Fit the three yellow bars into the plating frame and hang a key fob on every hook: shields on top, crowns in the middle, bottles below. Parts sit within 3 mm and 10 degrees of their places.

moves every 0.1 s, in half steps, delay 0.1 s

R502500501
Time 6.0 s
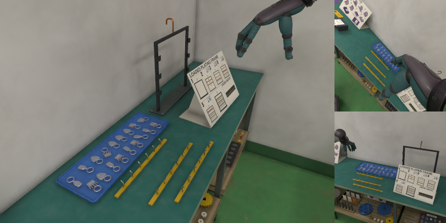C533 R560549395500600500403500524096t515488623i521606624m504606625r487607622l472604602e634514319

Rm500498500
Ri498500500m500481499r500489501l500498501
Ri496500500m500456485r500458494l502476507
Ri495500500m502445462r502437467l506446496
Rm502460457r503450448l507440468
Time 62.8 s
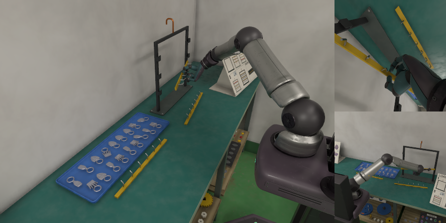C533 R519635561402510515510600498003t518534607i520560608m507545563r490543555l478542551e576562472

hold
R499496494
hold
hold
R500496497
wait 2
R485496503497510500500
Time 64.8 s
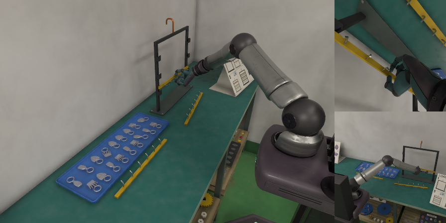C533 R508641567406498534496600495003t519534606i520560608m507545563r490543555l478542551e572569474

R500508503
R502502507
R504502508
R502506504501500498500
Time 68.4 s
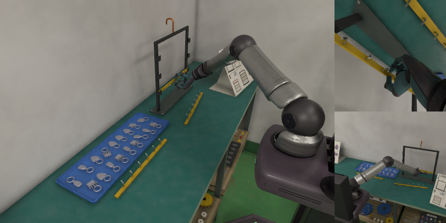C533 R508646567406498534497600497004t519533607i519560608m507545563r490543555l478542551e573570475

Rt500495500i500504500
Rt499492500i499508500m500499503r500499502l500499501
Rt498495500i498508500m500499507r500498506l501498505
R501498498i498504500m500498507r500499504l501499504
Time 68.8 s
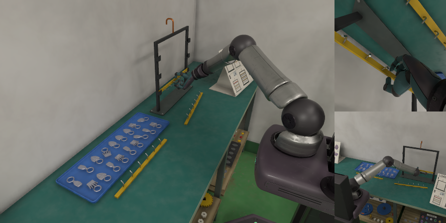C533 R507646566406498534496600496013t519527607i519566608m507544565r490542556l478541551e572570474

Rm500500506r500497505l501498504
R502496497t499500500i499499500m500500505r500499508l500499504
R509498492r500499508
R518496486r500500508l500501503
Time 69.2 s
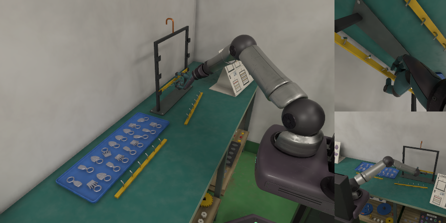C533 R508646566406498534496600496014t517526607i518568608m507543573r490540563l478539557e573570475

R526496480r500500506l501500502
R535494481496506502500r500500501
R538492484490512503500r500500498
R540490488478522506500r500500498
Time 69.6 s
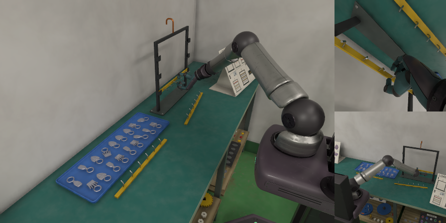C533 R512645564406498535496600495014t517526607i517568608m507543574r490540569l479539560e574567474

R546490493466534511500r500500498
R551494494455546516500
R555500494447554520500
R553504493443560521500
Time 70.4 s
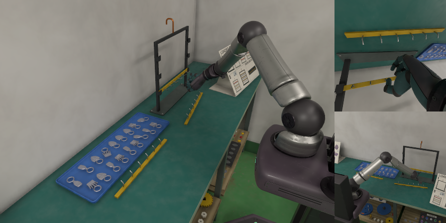C533 R529647564437513577463582457014t517527607i517568608m507543574r490540567l479539560e577557469

R533516480444564527500e507478488
R530520475445564528500
R525520471446564527500
R519520469448564528500
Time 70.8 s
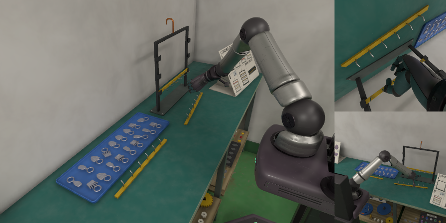C533 R536650561464532588435559452014t517527607i517568608m507543574r490540567l479539560e578553468

R514522465448566528500
R509522462450566529500
R506522459450568529500
R502524458451568530500
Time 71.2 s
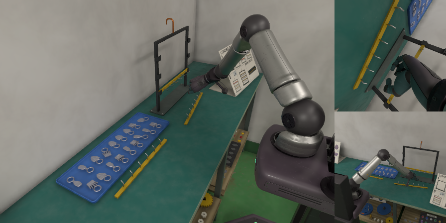C533 R539655556490554584412535467014t517527607i517568608m507543574r490540567l479539560e578551465

R496524456453568532500
R494524455453568532500
R492522455454568530500
R490522457455564528500
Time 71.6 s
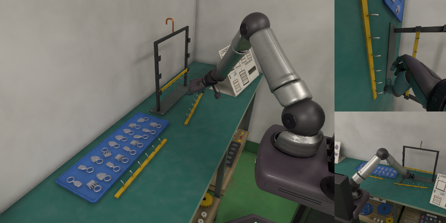C533 R539660549508575566401513497014t517527607i517568608m507543574r490540567l479539560e577549463

R491520463462558526500
R492518468468548521500
R496516476478534516500
R495512484485522509500
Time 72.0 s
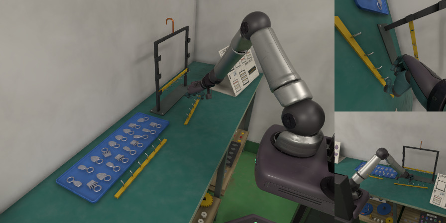C533 R538664542514588545404501528014t517527607i517568608m507543574r490540567l479539560e577548463

hold
hold
R500500497
hold
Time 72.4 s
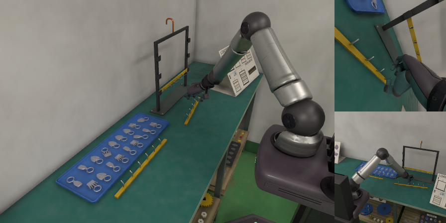C533 R537666540515591540406500534014t517527607i517568608m507543574r490540567l479539560e577548463

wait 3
R503516502
R505534504502502501500
R505548504
R503550502
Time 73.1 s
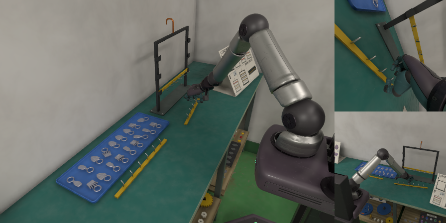C533 R537669541515591540406500535014t517527607i517568608m507543574r490540567l479539560e576550464

R503546500
R503540500
R501530498
R501522498t500505500i500495500
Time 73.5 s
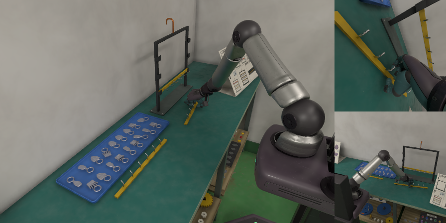C533 R538677541515591540406500535014t517527607i517568608m507543574r490540567l479539560e572555466

R500512497
R501506498i500495500
Ri501495500
Rt500497500i501495500
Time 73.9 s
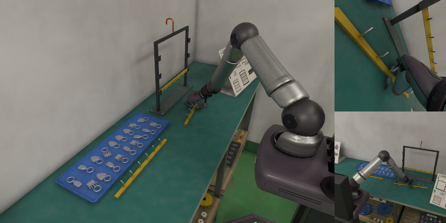C533 R537679541514590540406499535008t517531607i518564608m507543574r490540567l479539560e570557467

Ri501495500
Ri500495500
R505506496i500495500
Ri501495500
Ri501495500
Ri501495500
Ri500495500
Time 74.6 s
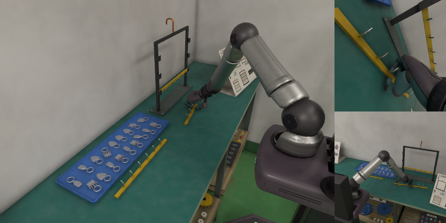C533 R537679542514590541406499535008t517528607i519558608m507543574r490540567l479539560e570558467

Rt500503499i500498499
Rt501510496i502492495m500500498r500500498l500500498
Rt502515493i503487491m500500497r500500497
Rt502516492i503484490m500500497r500500497l501500497
Ri503482489m500500497r500500497
Rt502515492i504482490m500500497r500500497l501501497
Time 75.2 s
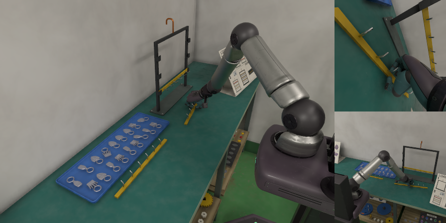C533 R537679541514590540406499535004t517531606i519558608m507543572r490540564l479539558e570558467

Rm500500497r500500497
Rm500500497r500500497l500500498
R504502498i504482489m500500497r500500497l500500498
R504494498
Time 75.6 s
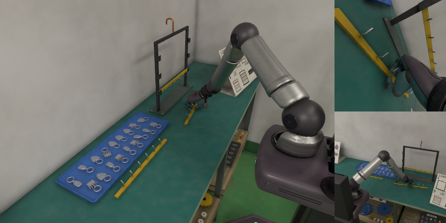C533 R537679541514590540406499535004t517532607i518558608m507543567r490540561l479540554e570557467

R504482498t502515491m500500497r500501498l500501498
R504464498
R503442500t502514491i504483489m500501498r500501498
R501424498t500516490i504482488r500501499l500501499
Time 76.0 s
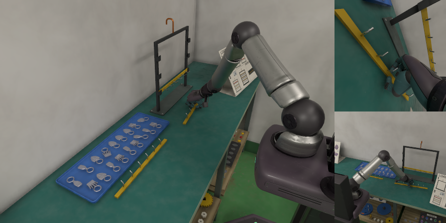C533 R538677541515591540406500535004t519532608i518558609m507544564r490540558l479540552e571556466

R502406497m500501499
R501394496499502502500r499501499
R499386494499504514500r499501499e573438471
R497386490500506530500
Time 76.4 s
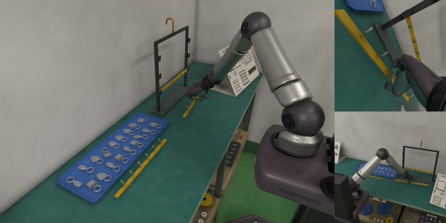C533 R538663541514591540406499535005t518531608i518558609m507545563r490541557l478541551e579547463

R494388485502508547500
R491390485505510559500r500502499
R489394491510510566500
R488400499516510568500
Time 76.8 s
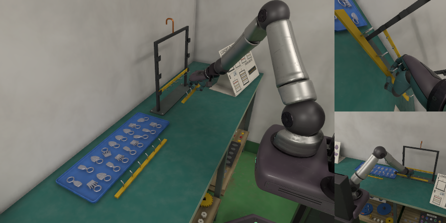C533 R536645539496592540410479539005t518531608i518558609m507545563r490542556l478541551e589538457

R488406509521510567500
R489412517524510567500
R490418525528510565500
R490426530532508563500
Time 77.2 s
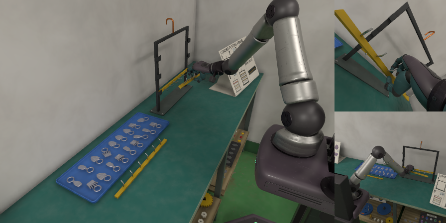C533 R532629541466580550427444539005t518531608i518557609m507545563r490543556l478541551e594535455

R489432537536508561500
R487438543539508558500
R485446549541510557500
R484454553542510553500
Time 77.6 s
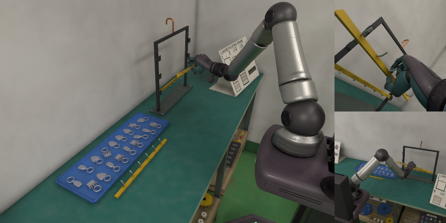C533 R529617547445553564453416529005t518531608i518557609m507545563r490543556l478541551e596542462

R482466552540510549500
R480478548537508541500
R479492540527506531500
R481502528518504519500
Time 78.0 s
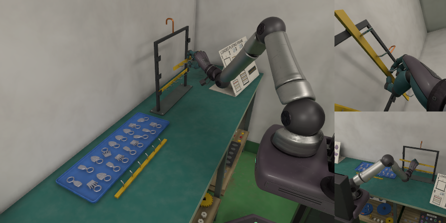C533 R526610557438521576480403510005t518531608i518557609m507545563r490543556l478541551e595556473

R485504516
hold
hold
R500498497
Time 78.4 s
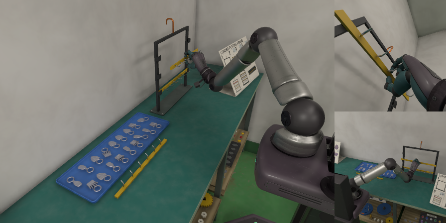C533 R523610561438510578488401503005t518531608i518557609m507545563r490543556l478541551e592564477

hold
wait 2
R488498506
R473498515501502498500
R460500522502502497500
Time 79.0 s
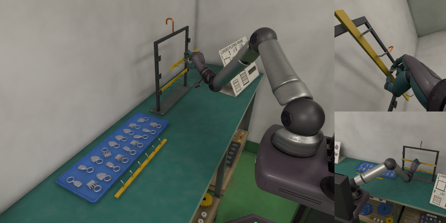C533 R523610561438509578488401503005t518531608i518557609m507545563r490543556l478541551e592565477

R456500524504502495500
R458498525504502495500e478528508
R459498524504502498500
R460504522505502504500
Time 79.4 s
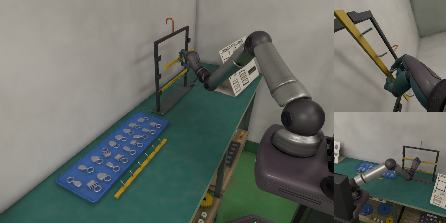C533 R516610566439510579486401501005t518531608i518557609m507545563r490543556l478541551e588568478

R462510519508502509500t499516489
R472520514512502514500
R481526508513500515500
R493532502
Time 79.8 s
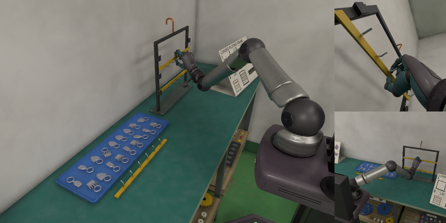C533 R509612570439504579490401498005t518531608i518558609m507545563r490543556l478541551e584577480

R496534499
R497530498503500502500
R496524495
R496516492
